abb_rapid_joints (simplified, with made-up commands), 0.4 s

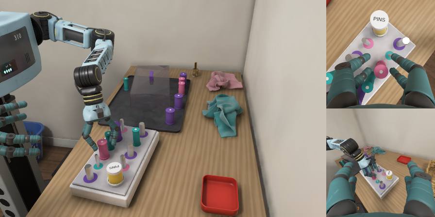R joints -10 41 44 121 -70 78 -122, 426 -321 323, 60 76 -26, 74 -65 -17, 112, tips 19 -66 131, 19 66 131, -19 66 131, -19 -66 131. L joints 80 6 -88 84 -111 70 -61, 491 -117 128, 24 -28 -93, -76 -64 0, 43, tips 19 30 131, 19 -30 131, -19 -29 131, -19 29 131. Torso joints 701. Base. Camera 864 -713 682, -23 82 -53, 96 27 -1
T_ROB_R: MoveAbsJ [-10.3,40.9,43.8,121.5,-70.4,78.4,-121.7], v10, fine, tool0;
T_ROB_R: g_MoveTo 111.7;
T_ROB_R: Set_thumb [18.6,-65.9,131.2];
T_ROB_R: Set_index [18.6,65.7,131.2];
T_ROB_R: Set_middle [-18.6,65.7,131.2];
T_ROB_R: Set_ring [-18.6,-65.7,131.2];
T_ROB_L: MoveAbsJ [79.8,6.3,-88.2,83.8,-111.1,70.2,-60.5], v10, fine, tool0;
T_ROB_L: g_MoveTo 43.1;
T_ROB_L: Set_thumb [18.6,29.8,131.2];
T_ROB_L: Set_index [18.6,-29.5,131.2];
T_ROB_L: Set_middle [-18.6,-29.3,131.0];
T_ROB_L: Set_ring [-18.6,29.1,130.8];
Set_torso [700.8];
Set_base [0.0,0.0,0.0];

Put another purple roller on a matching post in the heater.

T_ROB_R: MoveAbsJ [-10.3,40.9,43.7,121.6,-70.5,78.3,-121.6], v10, fine, tool0;
T_ROB_L: MoveAbsJ [82.9,13.2,-85.0,88.2,-108.2,73.4,-59.8], v150, fine, tool0;
T_ROB_L: g_MoveTo 51.0;
T_ROB_L: Set_thumb [18.6,33.8,131.2];
T_ROB_L: Set_index [18.6,-33.5,131.2];
T_ROB_L: Set_middle [-18.6,-33.3,131.0];
T_ROB_L: Set_ring [-18.6,33.1,130.8];
Set_base [-0.2,-0.3,0.0];
